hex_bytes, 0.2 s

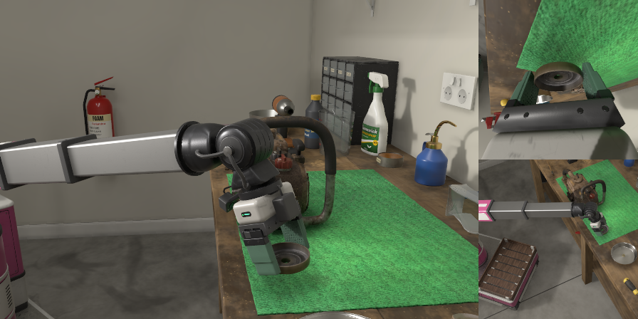R 67 330 607, 32 93 -18, 62 -6 78, 75. Camera 387, 0 28 96, 100 0 0

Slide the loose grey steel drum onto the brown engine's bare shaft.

8F67F26D375D72598D4ED
